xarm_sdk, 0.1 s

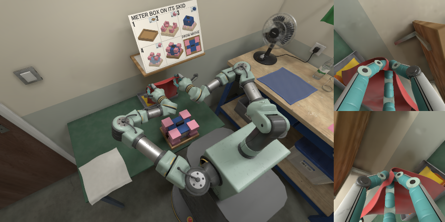R 654 -92 263, 99 0 -17, -17 0 -99, 0, tips 0 -9 148, 5 6 148, -6 5 149. L 653 103 270, 99 0 -17, 17 0 99, 2, tips 0 7 148, 7 -6 148, -8 -7 149. Base. Camera -20 374 993, 51 -30 -81, -50 -86 0
right.set_servo_cartesian([653.6, -91.6, 262.8, -99.8, -0.1, -89.9])
right.set_gripper_position(0)
right.move_thumb(0.0, -8.6, 148.1)
right.move_index(4.8, 5.7, 147.9)
right.move_middle(-6.1, 5.3, 148.8)
left.set_servo_cartesian([653.0, 103.2, 270.1, 99.8, -0.1, 90.2])
left.set_gripper_position(12)
left.move_thumb(0.0, 6.7, 148.4)
left.move_index(7.0, -6.5, 148.4)
left.move_middle(-8.4, -6.9, 148.7)
base.move(0.0, 0.0, 0.0)

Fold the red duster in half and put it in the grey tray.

right.set_servo_cartesian([654.5, -91.9, 262.2, -99.9, 0.0, -90.0])
right.move_thumb(0.0, 3.5, 142.3)
right.move_index(-6.6, -3.9, 140.2)
right.move_middle(7.7, -4.5, 140.1)
left.set_servo_cartesian([653.7, 102.8, 269.5, 100.0, -0.1, 90.1])
left.set_gripper_position(0)
left.move_thumb(0.0, -5.2, 142.4)
left.move_index(-5.6, 3.3, 139.7)
left.move_middle(5.0, 3.0, 139.8)
base.move(-0.2, 0.5, 0.0)
